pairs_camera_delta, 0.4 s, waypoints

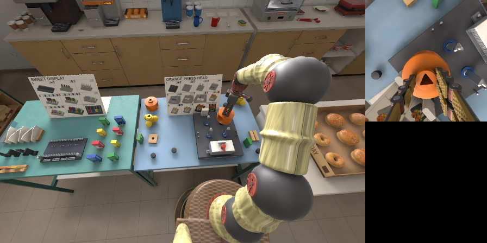R 296 -70 918, 0 53 85, -51 73 -46, 41. Base. Camera 933, 0 -53 -85

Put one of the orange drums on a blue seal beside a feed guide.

position x=+1 y=+21 z=+35 rotation rx=+0.0 ry=+0.1 rz=-0.1 grip=-9
